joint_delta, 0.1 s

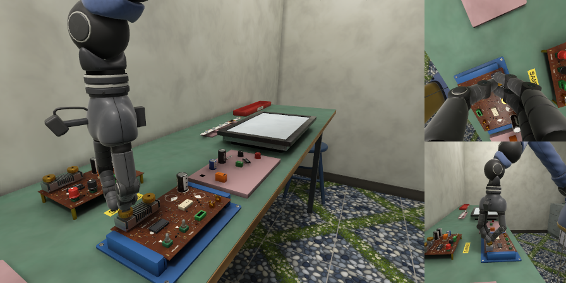R joints 133 -16 -126 93 -38 37 -142, 647 308 91, 2 0 -100, 97 -24 2, 0, tips 0 -6 176, 15 6 178, -15 7 178. Torso joints 523. Camera 279 472 311, 65 -69 -31, -73 -69 -1

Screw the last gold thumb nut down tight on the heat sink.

R482502505496484492446500t500500500i500500500m500499500 T501
